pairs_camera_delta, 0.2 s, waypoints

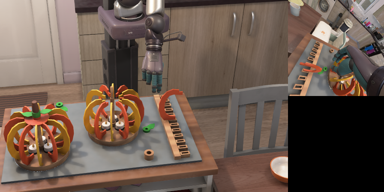R 47 -32 1625, -2 86 52, -5 52 -85, 15, tips 15 32 124, 23 62 125, 6 63 125, -10 40 66, -22 39 59. Base. Camera 1076, 1 -83 -56

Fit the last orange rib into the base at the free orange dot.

position x=+51 y=-8 z=+24 rotation rx=+2.2 ry=-7.6 rz=-5.3 grip=+1 thumb thumb_x=+0 thumb_y=+0 thumb_z=+0 index index_x=+0 index_y=+0 index_z=+0 middle middle_x=+0 middle_y=+0 middle_z=+0 ring ring_x=+0 ring_y=+0 ring_z=+0 little little_x=+0 little_y=+0 little_z=+0
